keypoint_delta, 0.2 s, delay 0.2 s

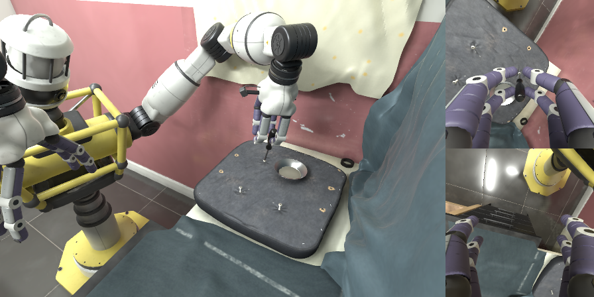R -446 455 445, 0 100 0, 24 0 97, 202, tips 29 -117 235, 29 116 235, -29 116 235, -29 -116 235. L 148 456 731, -8 96 27, 0 -27 96, 11, tips 29 19 235, 29 -18 235, -29 -22 235, -29 24 235. Camera 672, 0 58 82, 100 0 0

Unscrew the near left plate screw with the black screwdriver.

R500500500i500500500m500500500r500500500 L503498506507499505490500498t500500500i500500500m500548474r500450474
